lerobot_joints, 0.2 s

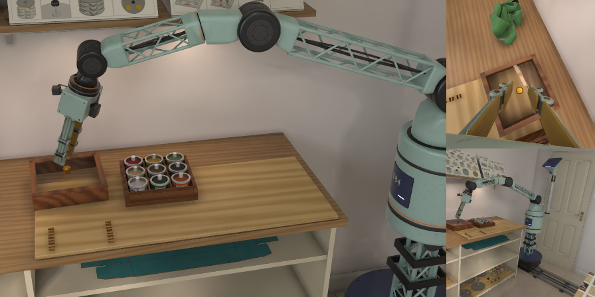R joints 7 68 38 -8 56 24, 1208 -187 134, 30 -16 -94, -46 -89 0, 45. Torso joints 158. Camera 1190 1565 1066, -24 -85 -47, -97 26 2
{"j1.pos": 7.1, "j2.pos": 68.1, "j3.pos": 37.7, "j4.pos": -8.2, "j5.pos": 55.8, "j6.pos": 23.9, "grip.pos": 26, "t1.pos": 158.2}

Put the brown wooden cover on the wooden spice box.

{"j1.pos": 7.1, "j2.pos": 68.6, "j3.pos": 38.2, "j4.pos": -8.4, "j5.pos": 54.8, "j6.pos": 24.1, "grip.pos": 26, "t1.pos": 158.2}
